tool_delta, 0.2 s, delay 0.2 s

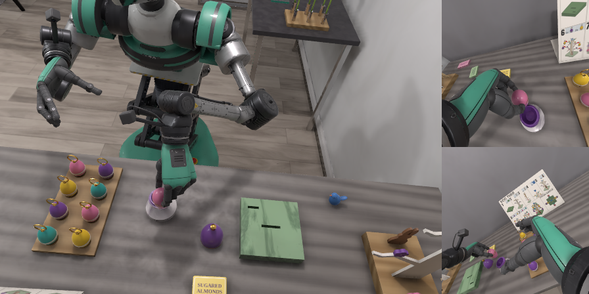R -297 500 516, 78 33 -53, -56 -2 -83, 96, tips 15 -12 123, 21 106 124, 4 106 125, -13 107 122, -28 104 102. L -83 614 347, -25 96 -9, -35 0 94, 22, tips 16 -19 125, 15 -68 126, 7 -45 63, -10 -43 56, -22 -42 51. Camera 750, 7 77 63, 100 -9 0

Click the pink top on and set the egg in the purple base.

R500500500 L454524490500499498485t500485497i502516496m500500500r500501500l501501501
